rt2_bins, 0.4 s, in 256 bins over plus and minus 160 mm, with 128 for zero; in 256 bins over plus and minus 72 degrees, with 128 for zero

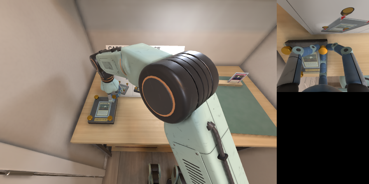R 416 390 48, 0 -1 -100, -47 -88 1, 20, tips 0 -18 145, 16 9 146, -14 9 146. Base. Camera 55 216 571, 62 5 -79, 8 -100 0

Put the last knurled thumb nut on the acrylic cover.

0 128 128 128 128 128 123 246 128 127 129 129 129 129 127 129 129 128 128 128
